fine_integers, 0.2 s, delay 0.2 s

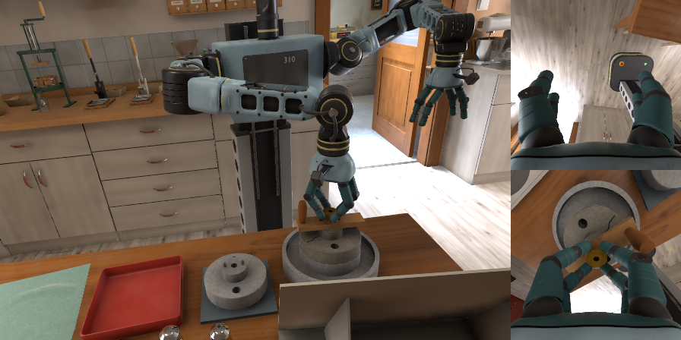R 521 -28 909, 0 0 -100, -72 -69 0, 10, tips 19 -13 130, 19 13 131, -19 14 131, -19 -14 131. L 334 389 1000, 0 0 -100, 0 -100 0, 112, tips 19 66 131, 19 -66 131, -19 -66 131, -19 66 131. Base. Camera 1039 -306 1288, -88 21 -43, 27 96 -7
52136,-2812,90852,28889,-12287,16,1030,1891,-1331,13013,1857,1319,13070,-1857,1369,13065,-1857,-1357,13054,33446,38868,99969,31393,3,-33,11170,1857,6607,13106,1857,-6615,13101,-1857,-6615,13101,-1857,6608,13104,0,0,0

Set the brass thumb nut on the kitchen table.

52195,-2911,91554,21905,-22574,13,2273,1867,-1911,13067,1857,1950,13132,-1857,1968,13088,-1857,-1975,13132,33436,38837,99975,31401,2,-42,11170,1857,6607,13106,1857,-6615,13101,-1857,-6615,13101,-1857,6608,13104,-7,1,0
